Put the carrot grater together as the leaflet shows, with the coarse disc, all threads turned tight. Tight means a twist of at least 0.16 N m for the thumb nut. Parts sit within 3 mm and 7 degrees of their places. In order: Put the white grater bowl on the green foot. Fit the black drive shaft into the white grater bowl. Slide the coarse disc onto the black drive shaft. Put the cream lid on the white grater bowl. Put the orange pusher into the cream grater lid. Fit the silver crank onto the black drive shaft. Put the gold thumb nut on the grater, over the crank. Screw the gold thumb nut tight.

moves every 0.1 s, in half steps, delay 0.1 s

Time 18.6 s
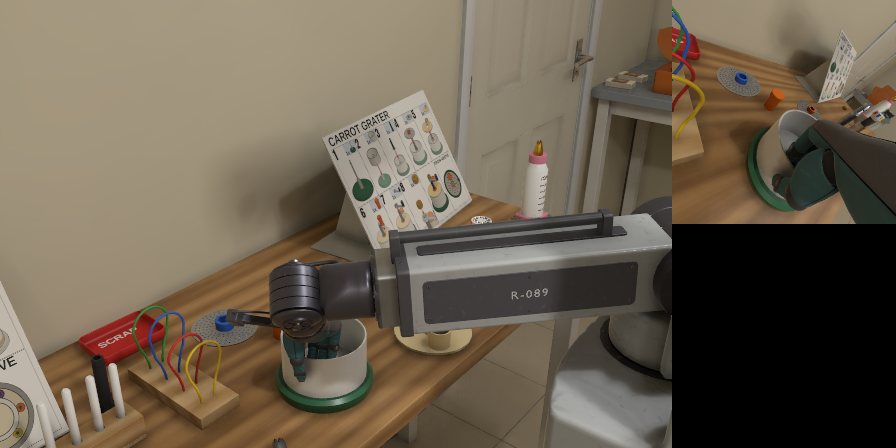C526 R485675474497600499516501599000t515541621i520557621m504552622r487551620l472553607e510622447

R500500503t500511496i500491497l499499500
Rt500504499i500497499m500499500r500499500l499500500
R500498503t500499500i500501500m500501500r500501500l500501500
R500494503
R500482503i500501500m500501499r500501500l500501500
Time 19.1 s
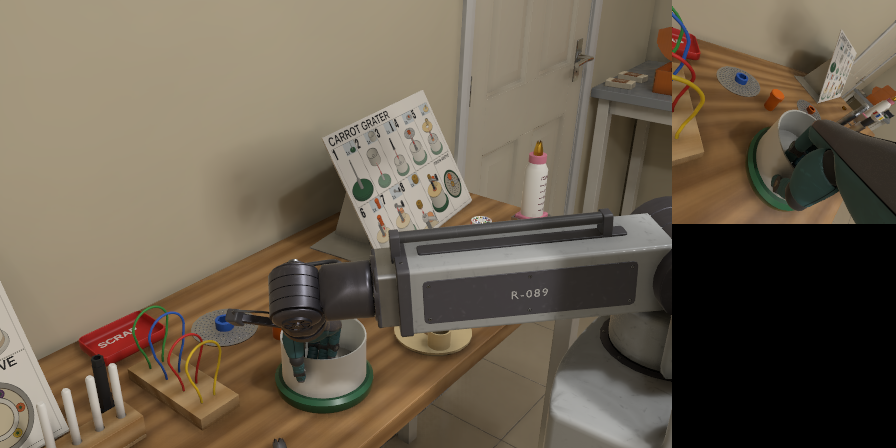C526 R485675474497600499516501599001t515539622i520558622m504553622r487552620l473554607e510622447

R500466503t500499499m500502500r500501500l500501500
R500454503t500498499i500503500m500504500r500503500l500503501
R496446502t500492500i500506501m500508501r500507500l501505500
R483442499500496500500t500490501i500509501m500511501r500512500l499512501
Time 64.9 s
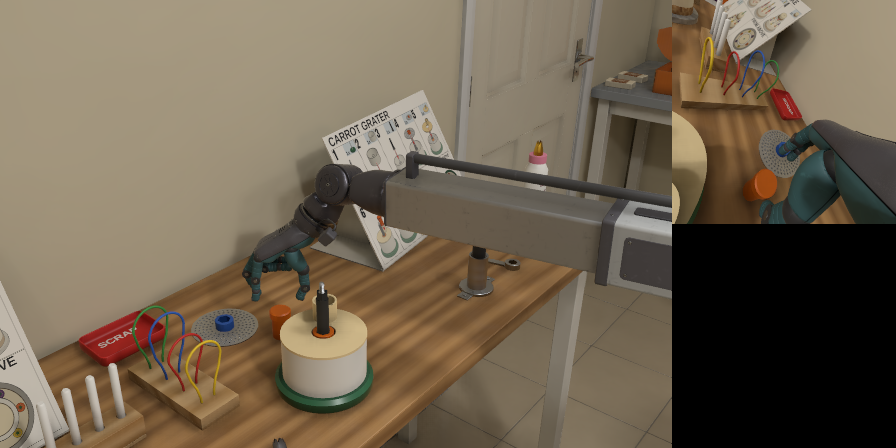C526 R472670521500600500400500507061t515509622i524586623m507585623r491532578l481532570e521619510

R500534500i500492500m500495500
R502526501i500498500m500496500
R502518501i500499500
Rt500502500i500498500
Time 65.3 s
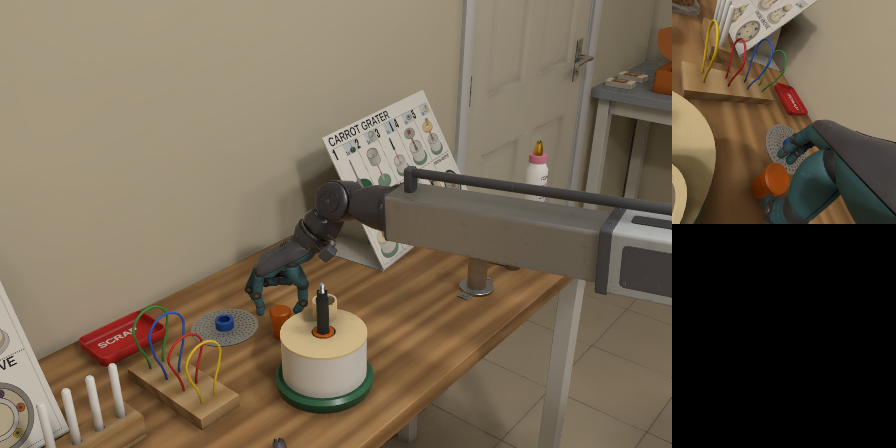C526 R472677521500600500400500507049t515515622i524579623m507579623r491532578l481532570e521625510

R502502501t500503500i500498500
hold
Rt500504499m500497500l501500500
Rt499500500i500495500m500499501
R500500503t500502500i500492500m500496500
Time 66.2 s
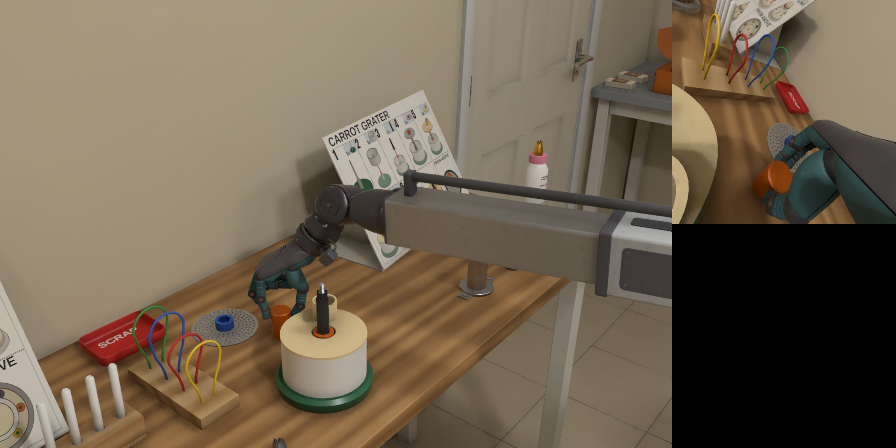C526 R472679521500600500400500507035t515520622i524569624m507571623r491532578l482532570e521626510

Rm500495500
Rm500495500
Rt500506499i499494499m500499499
R500488500t501512498i499492499m500498499r500499497l501500499
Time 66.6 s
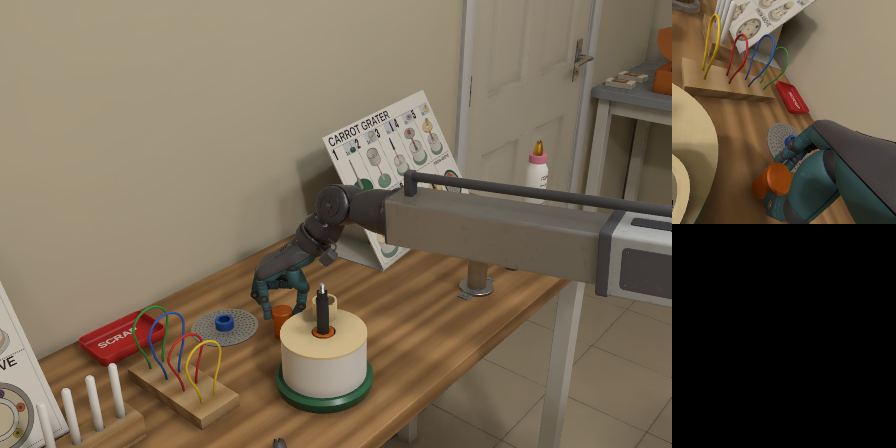C526 R472678521500600500400500507034t515518622i524567623m507566623r491532578l482532570e522626510

R500476500t501518496i499490498m499495497r500499496l501499496
R502462501t502519496i499489498m499493498r500499496l502499496
R500456503r500499496l502500496
R500468503i498489498m500493498r500499496l502500496
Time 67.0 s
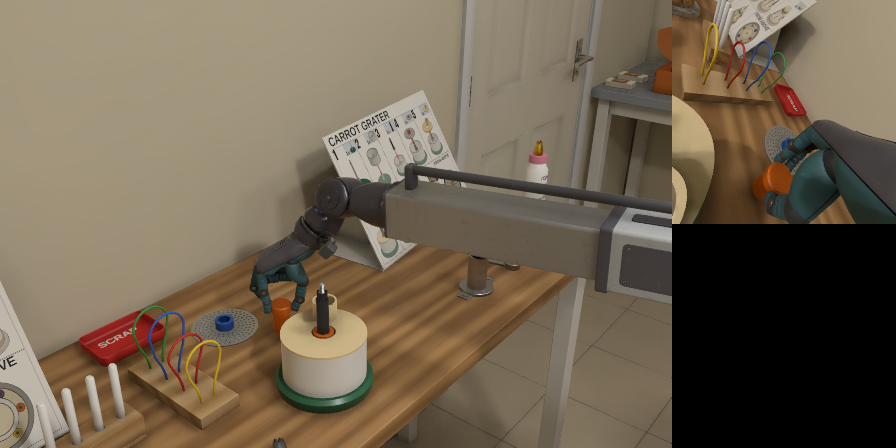C526 R472673521500600500400500507031t514520622i525565623m506566623r491531575l483531566e522620510

Rr500499496l501499496
Rr500499496l501499496
Rr500499496l500500496
R503496500r500499496
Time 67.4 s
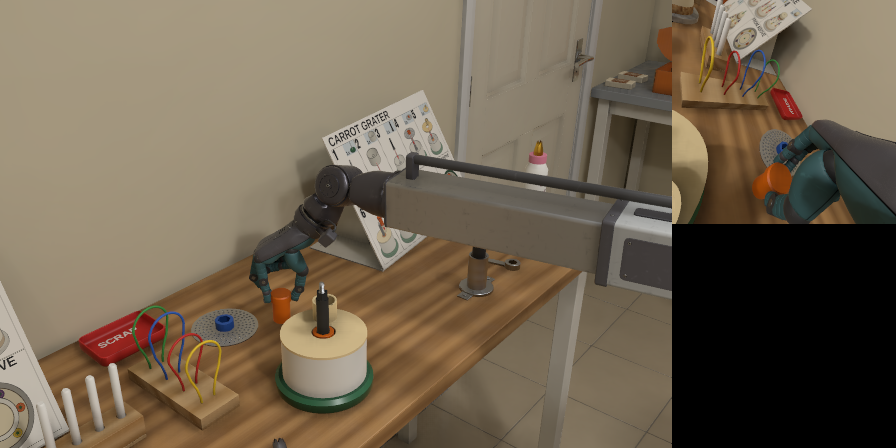C526 R472670521500600500400500507031t514519622i525565623m506566623r492529571l484530561e521619510

R508482493500504500500r500499496l500500498
R515462487500508500500r500500496l500501498
R526434477500512500500
R536412467498518499500
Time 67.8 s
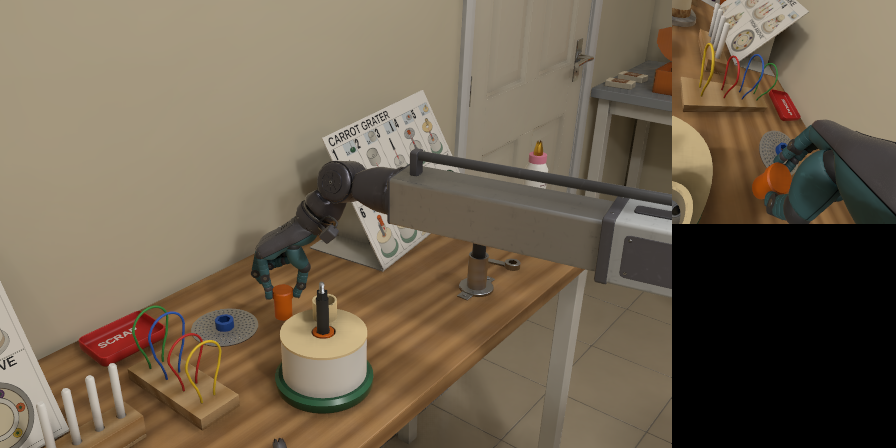C526 R474666520500600500401500510031t514519622i524565623m506566623r492528567l483531558e523615507

R543406457498520499500r500500497
R548414451500520500500
R554438443498518499500
R555464439497516498500
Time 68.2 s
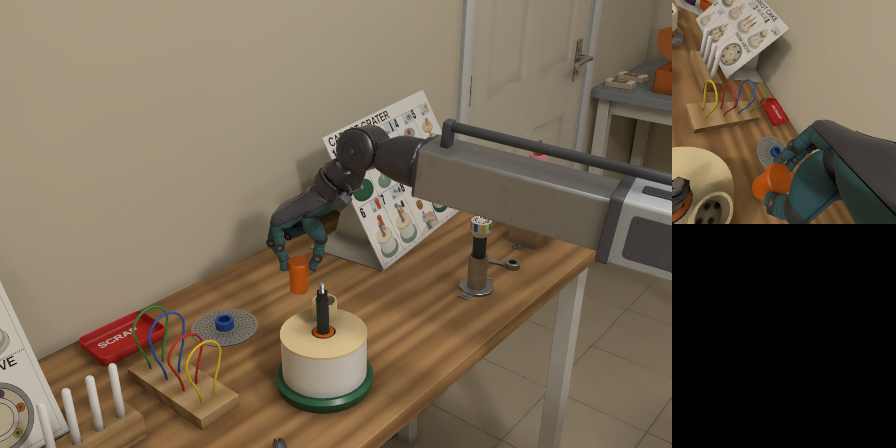C526 R484645509500600500403500526031t514519622i524565623m506566623r492529564l483531556e535596491

R542490452497510498500
R525510471498506499500
R510512490498502499500
R503506500
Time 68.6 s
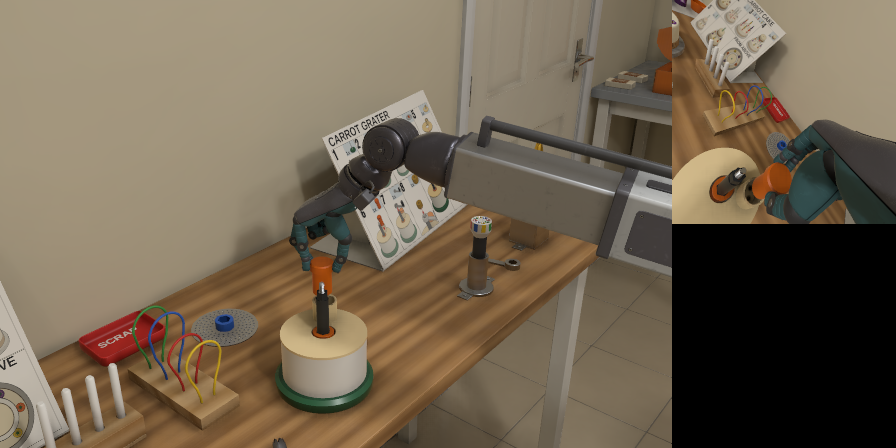C526 R492643500500600499406501533031t514519622i524565623m506566623r492529564l483531556e541596484

hold
hold
R502504504
R502508504
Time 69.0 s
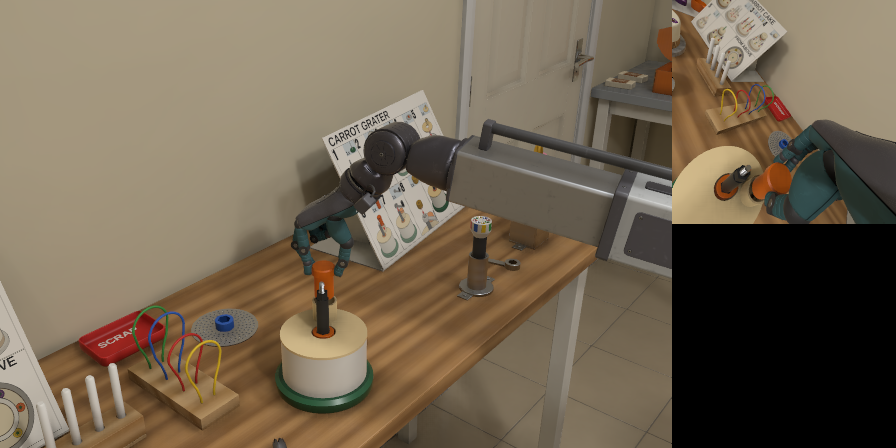C526 R492644499501600498406501533031t514519622i524565623m506566623r492529564l483531556e541596483

R500512503
R500514503
R500516503
R500514503
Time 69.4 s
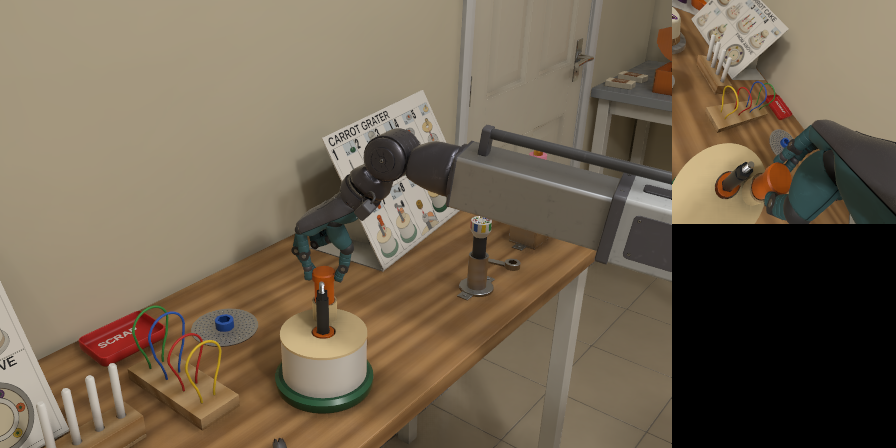C526 R492648500501600498406502533031t514519622i524565623m506566623r492529564l483531556e541599484

R502508501
hold
hold
hold
R500512503501500498500
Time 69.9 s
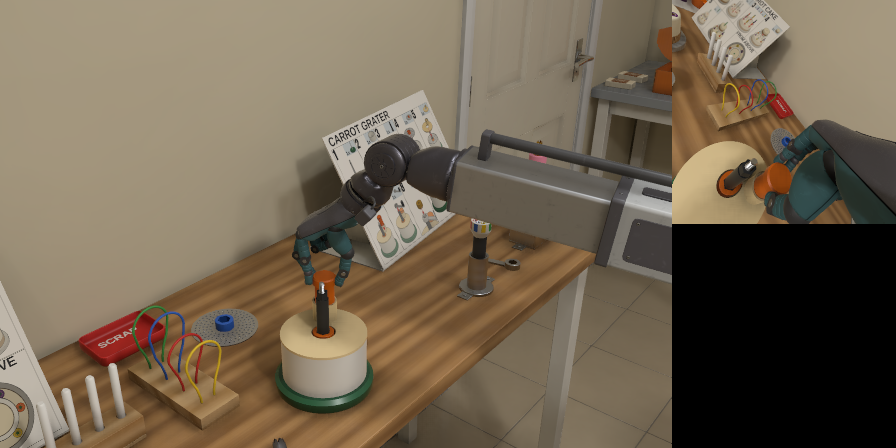C526 R492649500501600498406501533031t514519622i524565623m506566623r492529564l483531556e541600484

R500524500
R500530500501500498500
R502530501
R500526503
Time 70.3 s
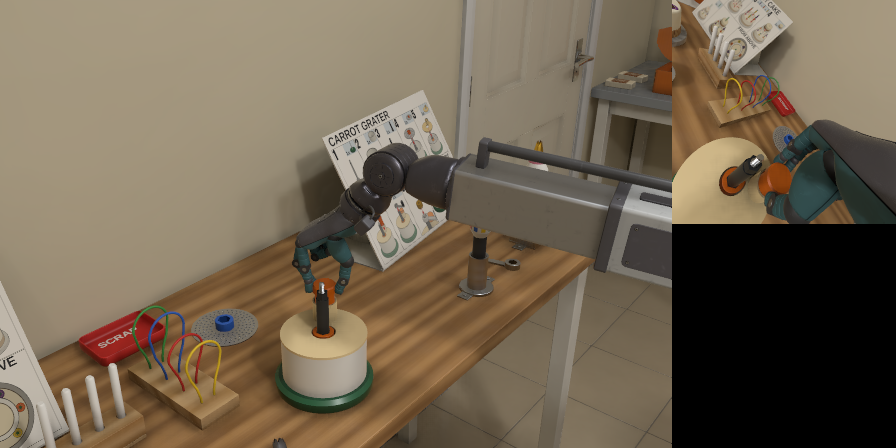C526 R492653499502600499406502533031t514519622i524565623m506566623r492529564l483531556e541604483

R500520503
R502510501
R502504501
hold
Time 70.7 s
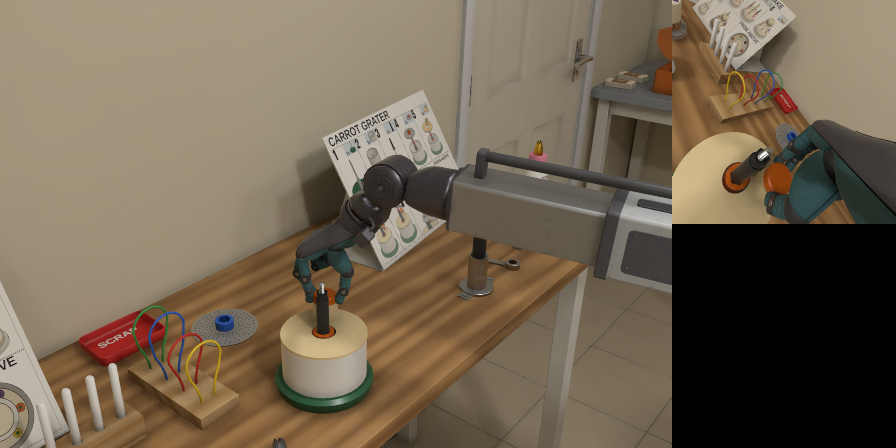C526 R492657499502600499406502533031t514519622i524565623m506565623r492529564l483531556e541607483

hold
R496502502500488500500
R490500500500474500500
R486500499500462500500
R483502499500456500500
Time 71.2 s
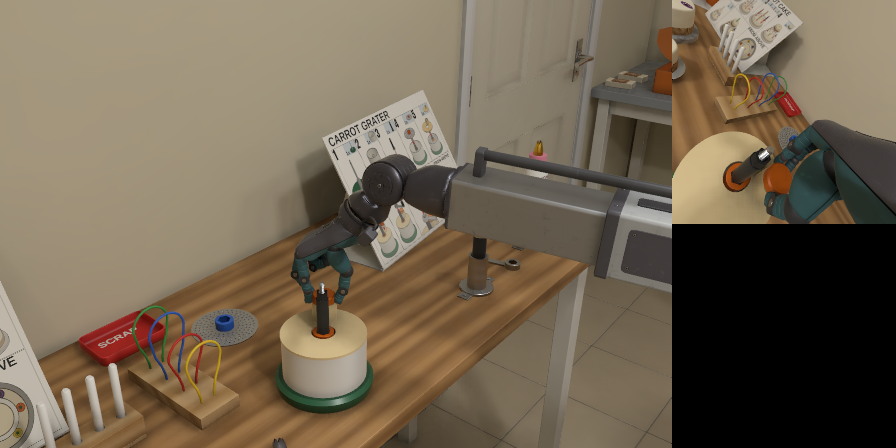C526 R491657499502600500403502524031t514519622i524565623m506565623r492529564l483531556e540607485

R482502497500450500500
R482500494500446500500
R480500493498446499500
R482502491498446499500
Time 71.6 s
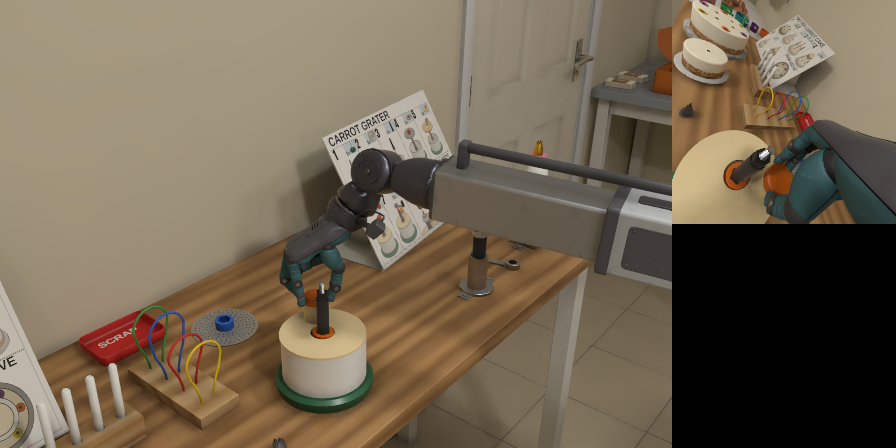C526 R487657498502600501401502487031t514519622i524565623m506565623r492529564l483531556e535607493

R486502489500450500500
R489500489500454500500
R490502490498460499500
R492502491497468500500
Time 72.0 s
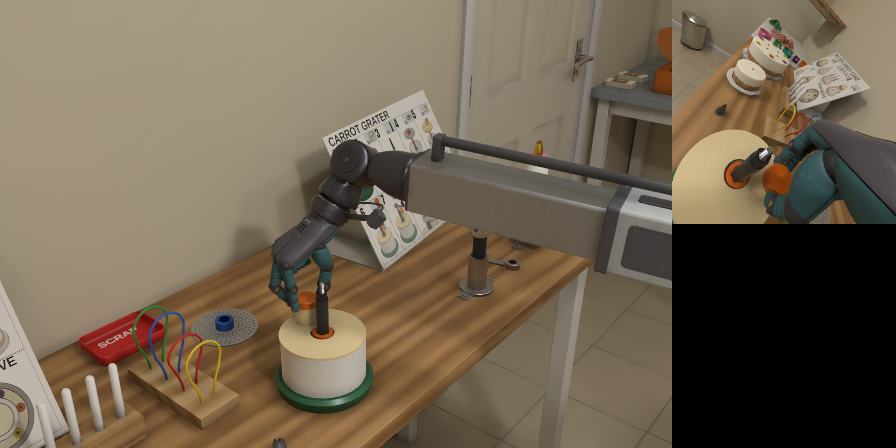C526 R484657496502600502413503451031t514519622i524564623m506565623r492529564l483531556e527607499

R496500495499482502500
R498502499500494500500
R500502500
hold
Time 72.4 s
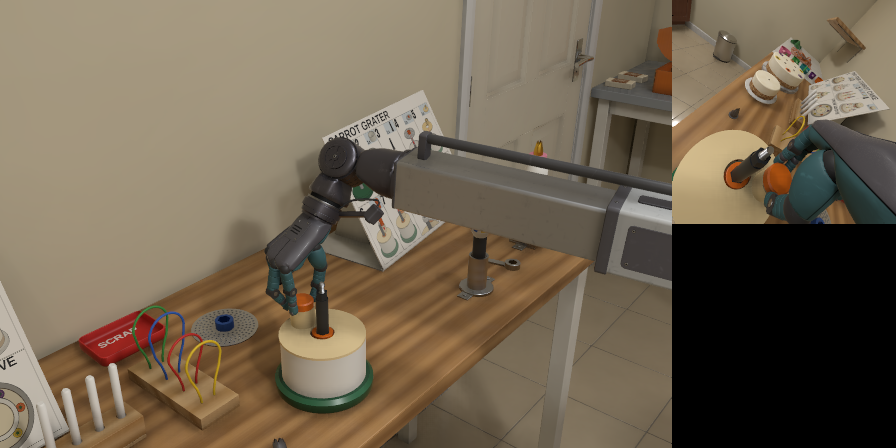C526 R483657494501600502421502438031t514519622i524564623m506565623r492529564l483531556e524607501

hold
R502500501t502511498i499495499m500497499r500500499
Rt500501500i500499500m500499500r500500499
R500498503t500499500i500501500m500501500r499500500
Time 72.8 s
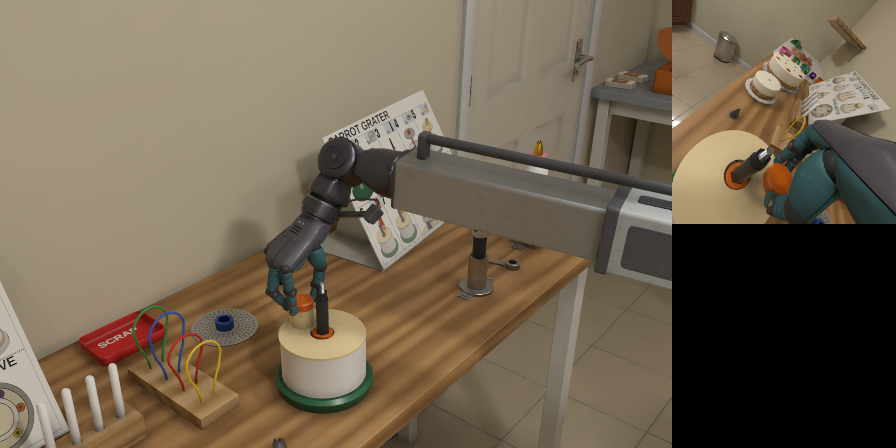C526 R483657494501600502422502438031t514518622i524565623m506565623r492529564l483531556e523607501

R500494503r499500500
R500482503t500500499i500501500m500501500r500500499
R504468505500502500500t500499500i500501500m500501500r500500499
R516462522500506500500t500496500i500507500m500505500r501500500l500500501
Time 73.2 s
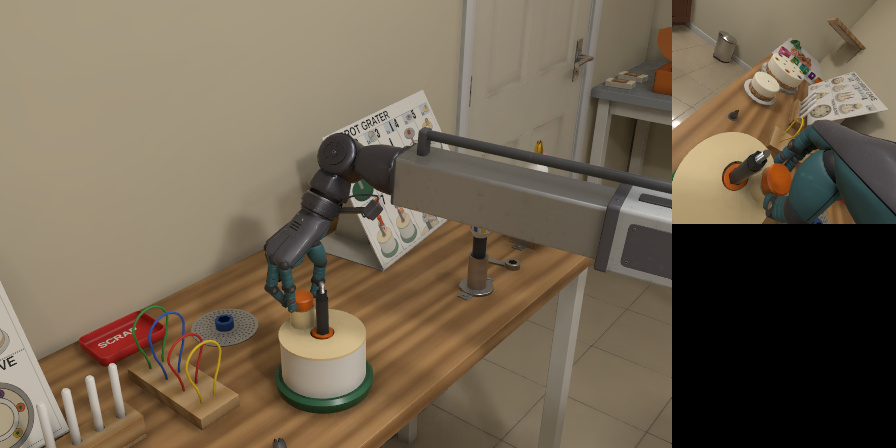C526 R483654494501600502421502438035t514516622i525566623m506567623r492529565l483531556e523605501

R531468542500510500500t501495500i499511500m500510500r500500503l500500506
R548478565497514500500t501493499i499512499m500513500r500502509l500500509
R563490586497518500500t501495500i499510499m500511500l500501510
R569500594499522502500t500498500r499501506l500501505
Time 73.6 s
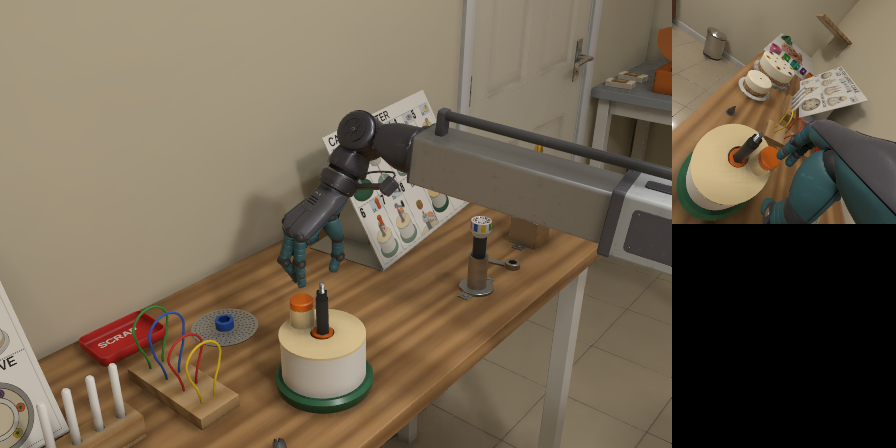C526 R491648505501600501416501446053t515510622i524578623m506578623r492529571l482531563e530599507

R569508594500522500500t500501500i500503500r499501503l500501502
R572512593500522500500t500503500r500501503l500501502
R570516592500522500500t500503500r500501503
R570520592500522500500l500500502
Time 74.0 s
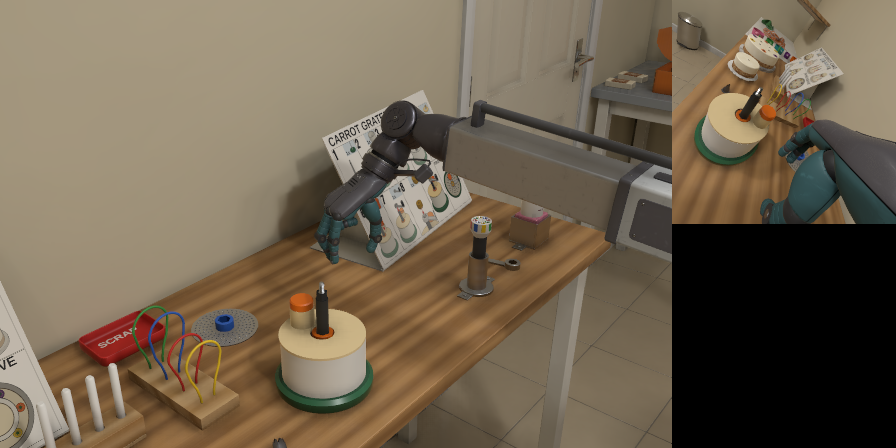C526 R508650527500600500407500462056t515512622i524583623m506582623r492531577l482533568e551602525

R570522589501522498500l500500503
R571524588501524498500
R571526588500524500500
R571526588500522500500
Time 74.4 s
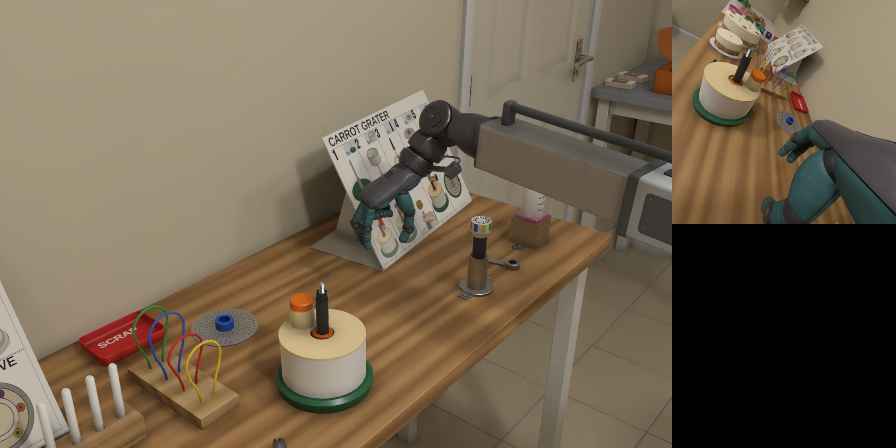C526 R522655544500600499403500477055t515513622i524583623m506583623r491531578l482532570e562605534

R571526585501522498500
R572528583501524498500
R575530580501524498500
R579530578501524498500
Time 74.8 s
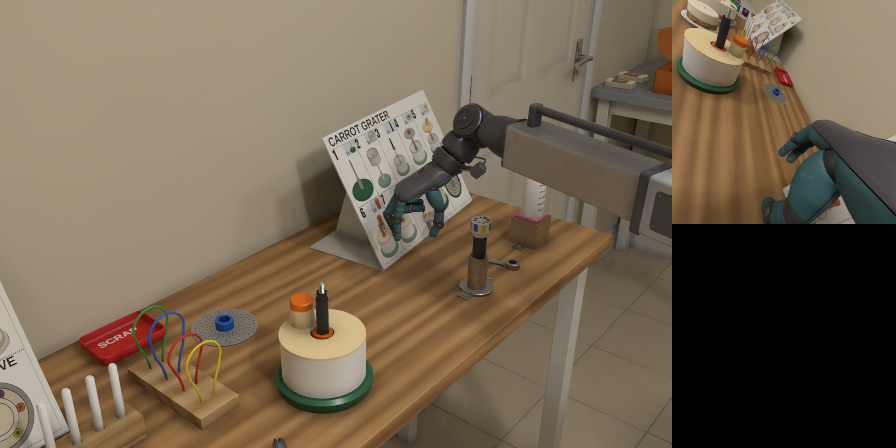C526 R540662565501600499400501497055t515513622i524583623m506583623r491531579l482532570e581612549

R581530575500524500500
R583530572502526501500
R584532565503528500500
R587532557501528498500
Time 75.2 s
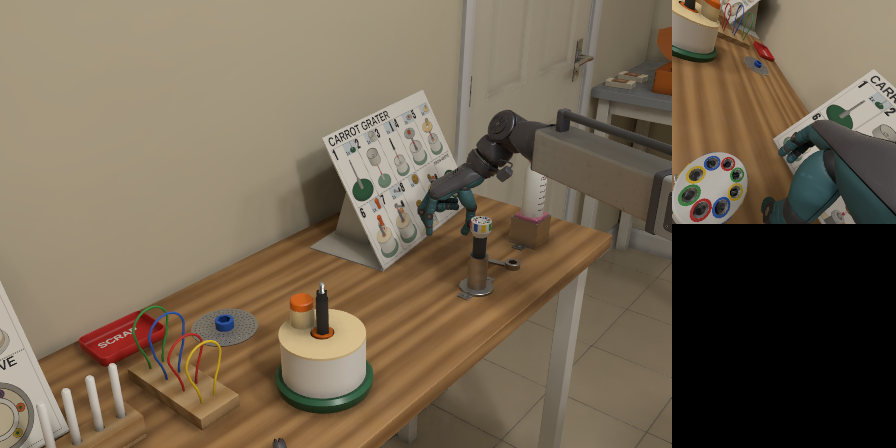C526 R558669581500600499401500517055t515513622i524583623m506583623r491531579l482532570e597618558

R586530549501526498500
R569524535503520500500
R546516523503514500500
R523508510
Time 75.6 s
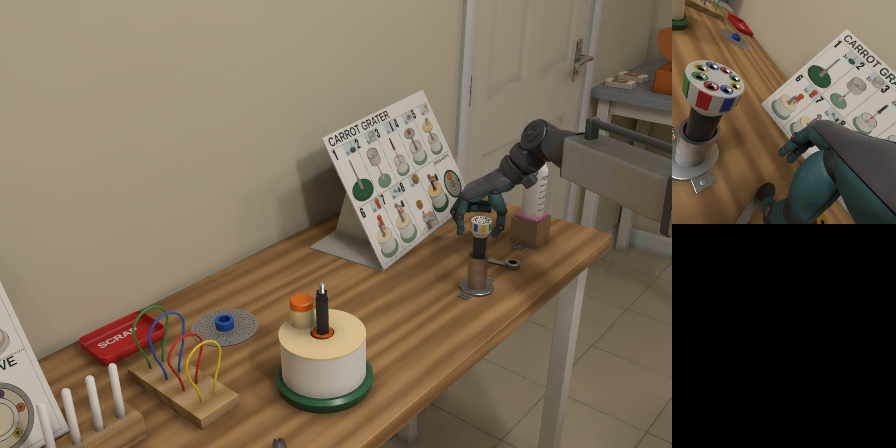C526 R572674588500600500405500531055t515513622i524583623m506583623r491531579l482532570e608622560

R506502502500502500500
hold
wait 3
R497500500
hold
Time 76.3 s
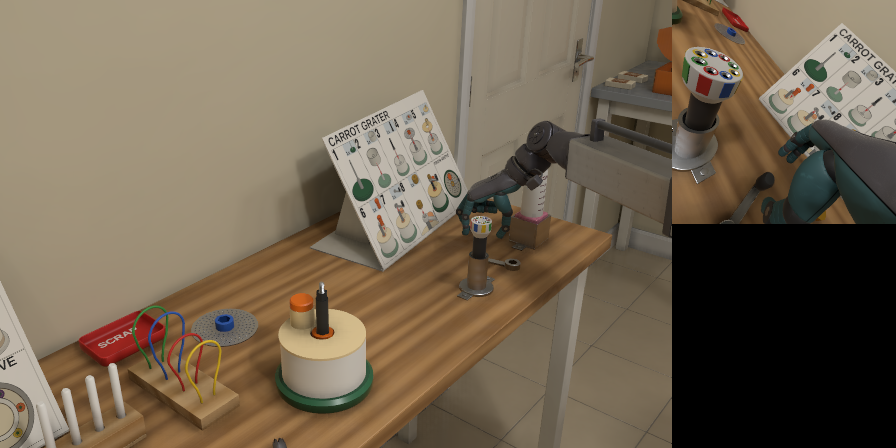C526 R574674589500600500406500533055t515513622i524583623m506583623r491531579l482532570e611622560

R497500500
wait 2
R497514500t500501500i500498500m500498500
R496530502t500505500i500495500m500495500
R495540504t500508500i500492500m500492500
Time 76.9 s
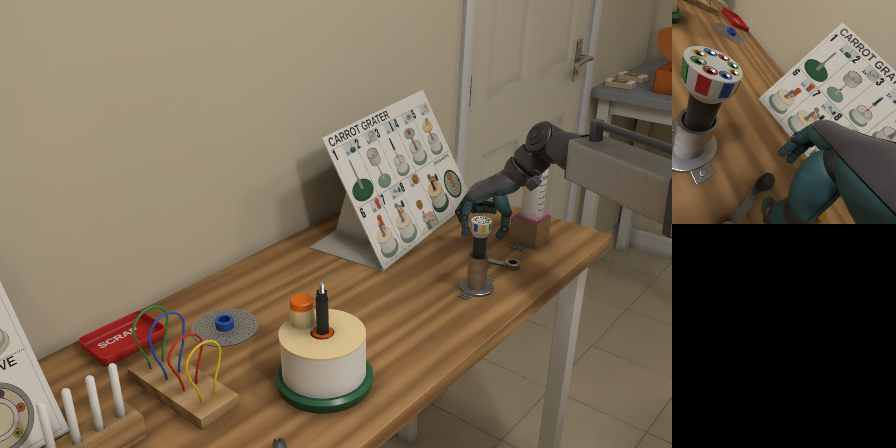C526 R574675589500600500406500533054t515513622i524582623m506582623r491531579l482532570e610623560

R496540502t500511500i500490500m500490500
R499532502i500495500m500495500
R500522500i500495500m500495500
Rt500499500i500499500m500499500
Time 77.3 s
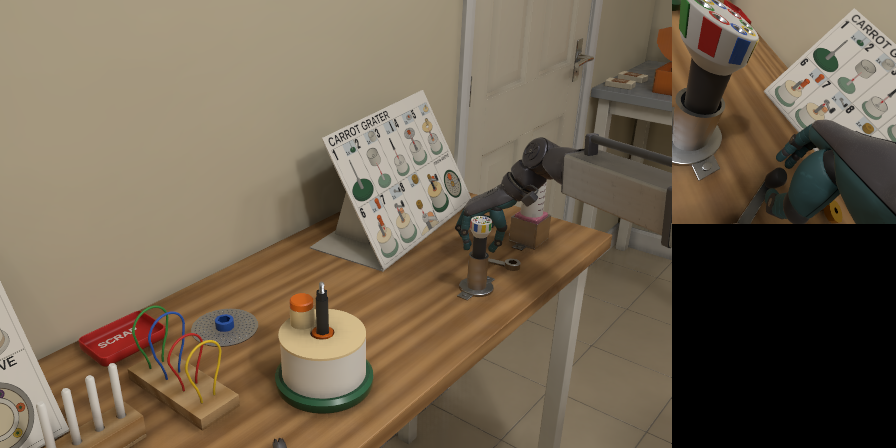C526 R573684589500600500406500533034t515523622i524572623m506572623r491531579l482532570e610630561

Rt500500499i500494499m500495499r500500498
R499500502t500501500i500498500m500499500r500500499
Rt500503500m500499500
Rt501508498i500498500m500498499r500499498l501500499
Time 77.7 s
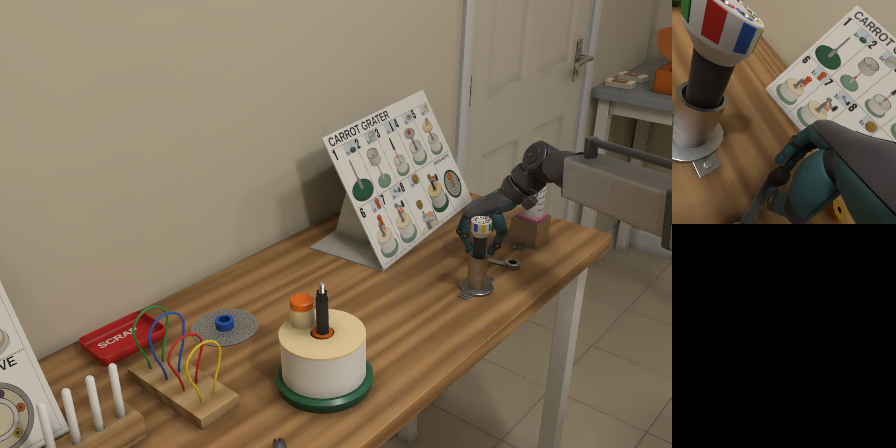C526 R573685589500600500406500533029t515524622i524568623m506569622r491531578l482532570e610631561

Rt500501500i500501500m500500501r500499500l500500501
Rt500502500i500497500m500497500r499500500
R500502500t499502501i500496500m500496500r500501500
Rm500495500
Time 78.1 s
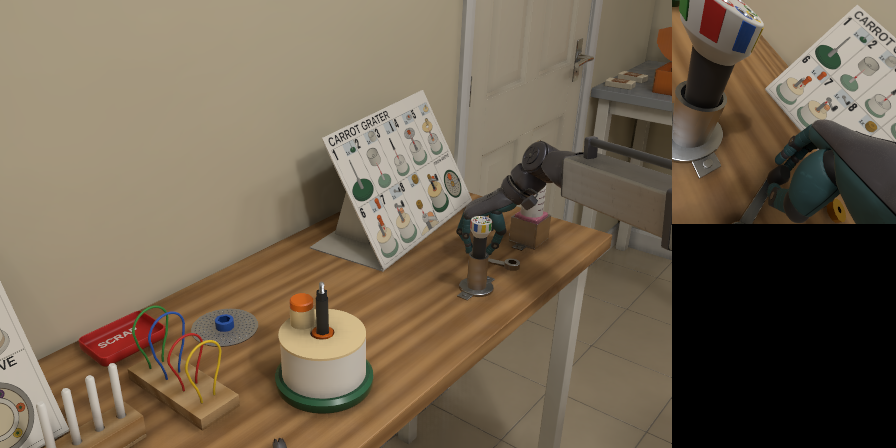C526 R573685589500600500406500533025t515528621i524568623m506568623r491531578l482532570e610631561

Rt500504500i500495499m500496500
Rt500504500i500496499m500496500r500499500
Rt500499500i500498500m500495500
Rt500502499i500502500m500499499
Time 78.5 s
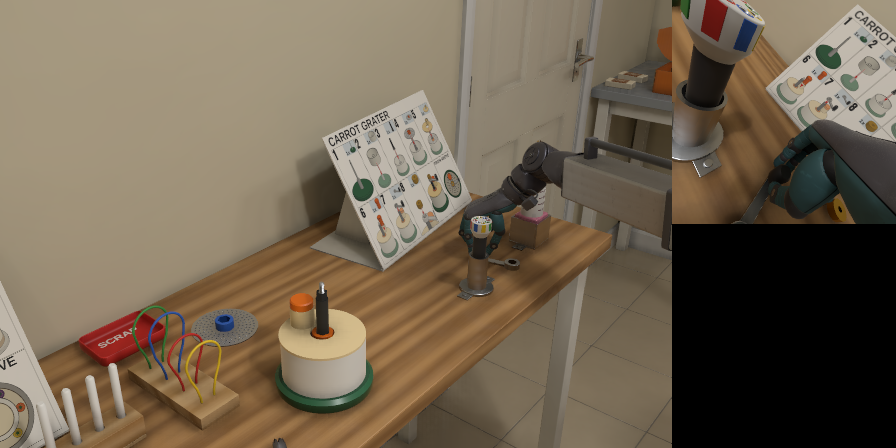C526 R573685589500600500406500533017t515530622i524562622m506562623r491532578l482532571e610632561

Rt501509497i499499499m500498498r500499497l501500498
R497494500t501513496i499497499m500497498r500499496l502499496
R497482500t501509498i499497500r500499496
R500468500t501509497i500496499m500495498r500499496l502499496
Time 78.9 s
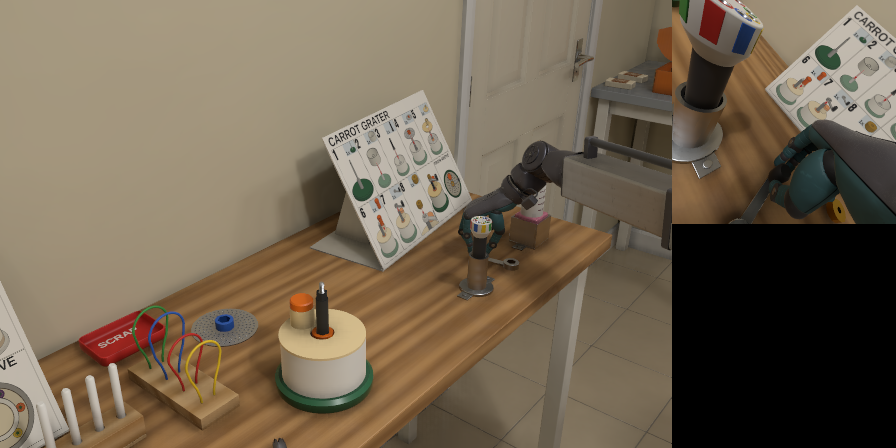C526 R573684589500600500406500533015t515532621i523563622m506562622r491530576l482531568e610631561

R500456500r500499496l502499496
R500462500t500509497i499495499m500494498r500499496l501499496
R500482500t501511497i499494499m499493498r500499496l501499496
R499496502t501512496i499493499r500499496
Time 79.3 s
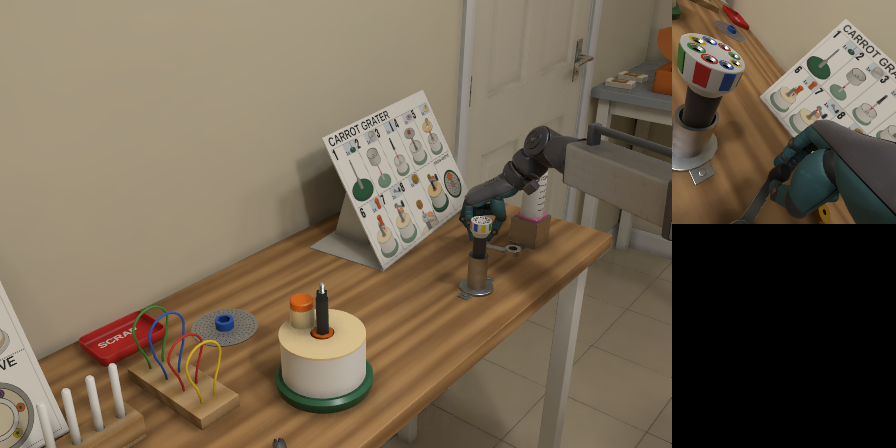C526 R573676589500600500406500533015t515532622i524563623m506562622r492529571l484530562e610624560

Rt501514495i499493498m500492497r500499496l501500497
Rr500499496
R500488497498502499500t501515495i499493498r500499496l500501499
R499468494498506499500r500500496l500501499
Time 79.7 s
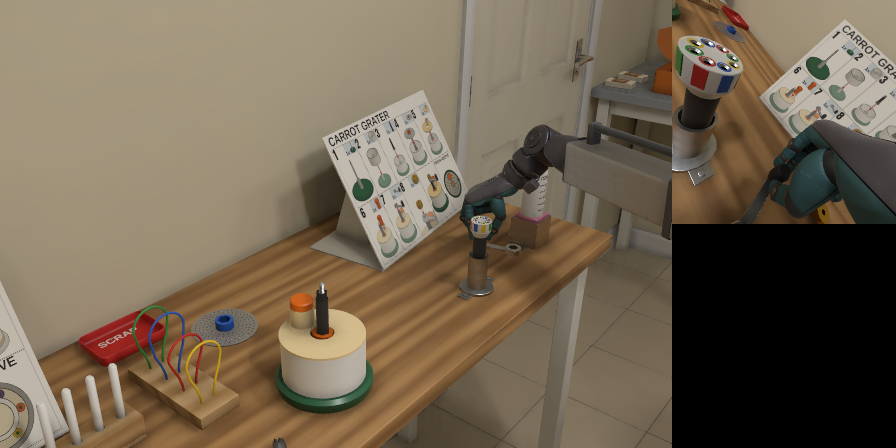C526 R573676589500600500406500533014t515533622i524562622m507561622r492528568l484530559e610624561

R496438489500512500500
R495408481500518497500
R489394471500522497500
R481394463498528499500
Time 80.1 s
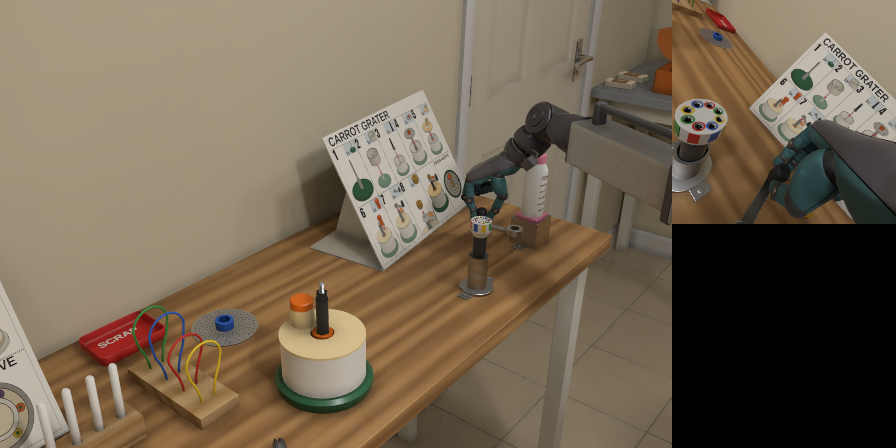C526 R572657585501600500411501545014t515533622i524562622m507561622r492528566l483531557e608607553

R470406454498532499500
R459420445498534499500
R449436435500536500500
R442454430500538500500
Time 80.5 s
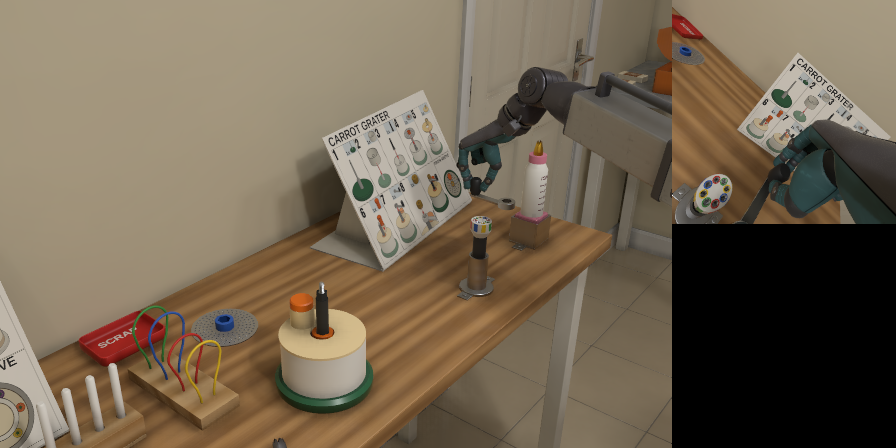C526 R564639573501600499425502566014t515533622i524562622m507561622r492528566l483531557e598592537

R436466426499540502500
R435478424499540502500
R433486423499540502500
R432490425499540502500
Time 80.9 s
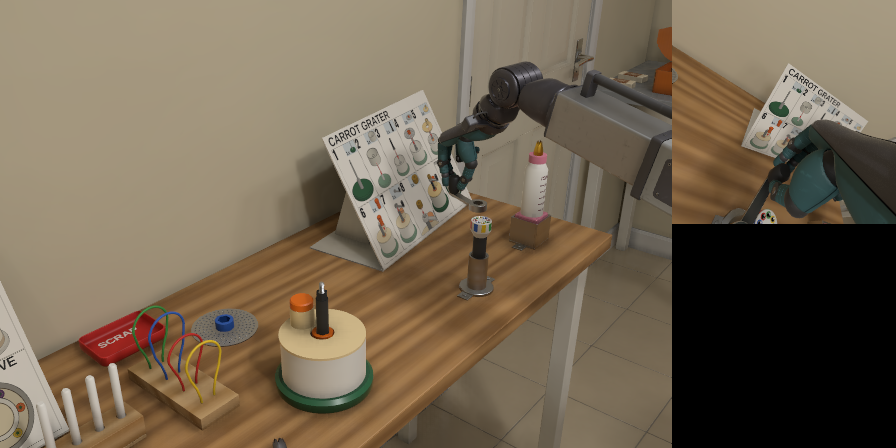C526 R550634556500600498449502586014t515533622i524562622m507561622r492528566l483531557e583588517

R432492425500540500500
R430496424502540501500
R430498424500540503500
R430500424499540502500
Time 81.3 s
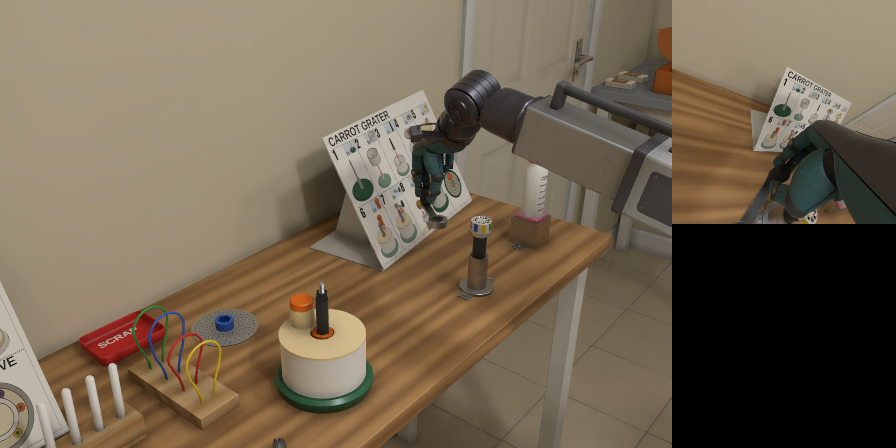C526 R537633542499600500473500596014t515533622i524562622m507561622r492528566l483531557e569587503

R430502424499540502500
R430502424499540502500
R430504424500540500500
R431504426500540500500
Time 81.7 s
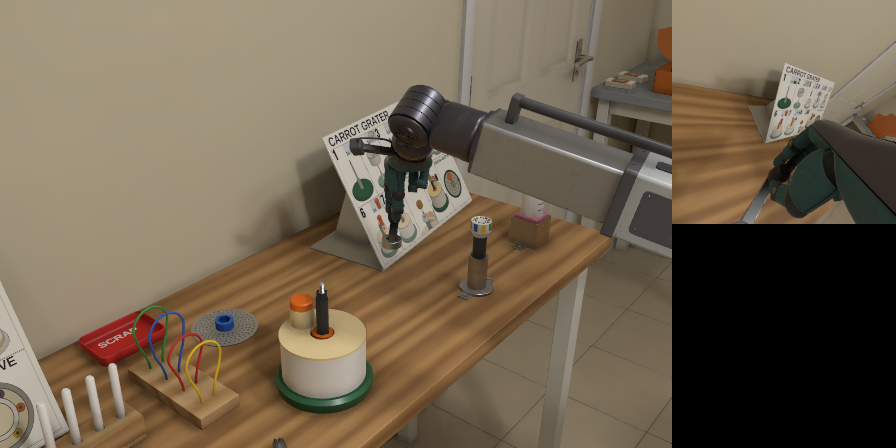C526 R521633524498600500504500600014t515533622i524562622m507561622r492528566l483531557e549587486

R431506426499538502500
R431508426497538500500
R440512436497532500500
R459514458499522502500
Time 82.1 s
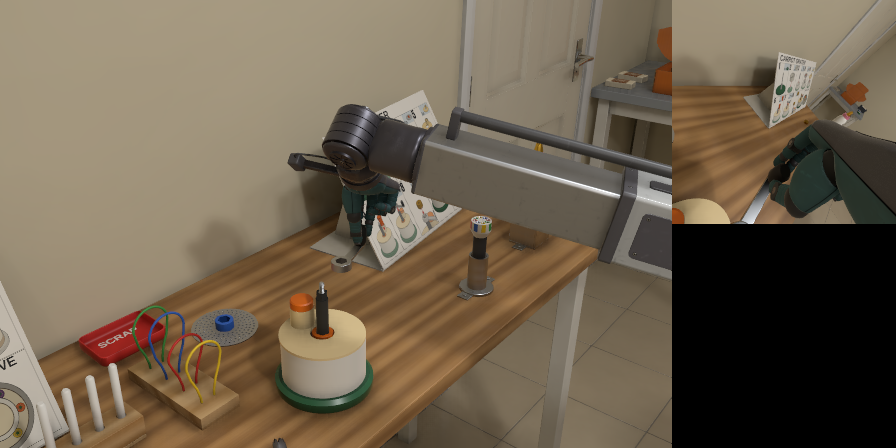C526 R506635507498600501532500595014t515533622i524562622m507561622r492528566l483531557e527588472

R479512479499512502500
Rt501512496m499494498r500501497l500501500
R500500500498502499500t501510497i499495499m499495499
hold
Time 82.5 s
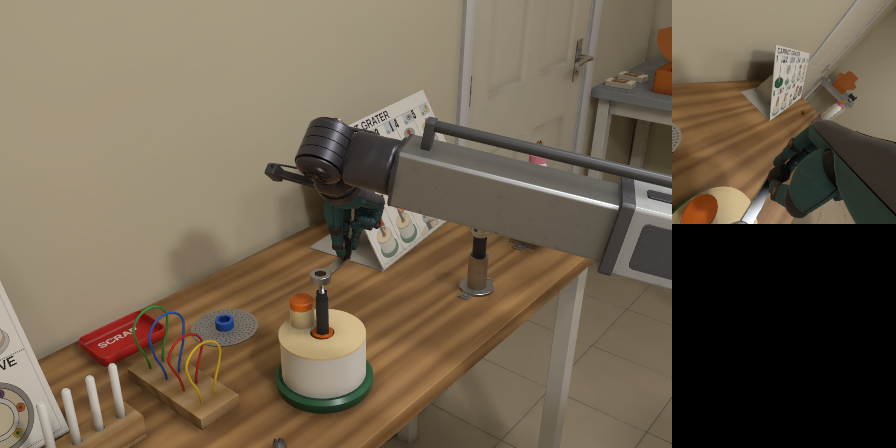C526 R502637503498600501540500592014t515533622i524562623m506561623r492528565l483531557e519590468

Rm500495498
R502502504497500500500
R505506504494504498500
R506510505492506497500
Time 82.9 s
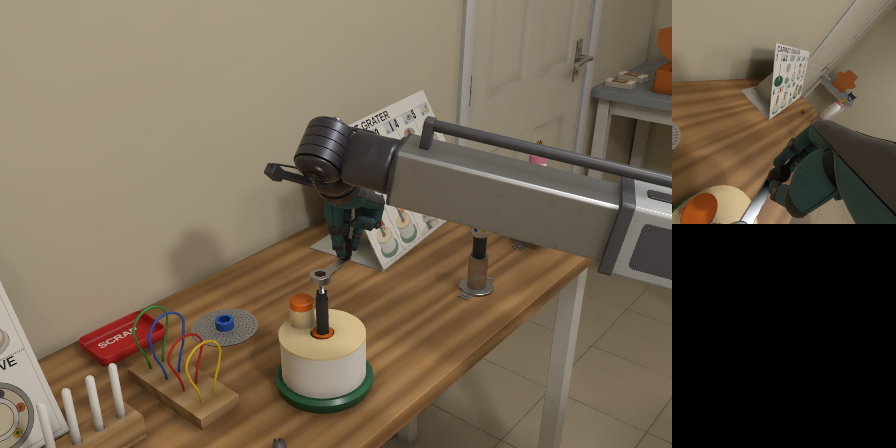C526 R502637503498600500541501591015t515532622i524563623m506561623r492529564l483532557e519590468

R504518505493504500500
R505522506493502502500
R504522508494500505500
R504518505
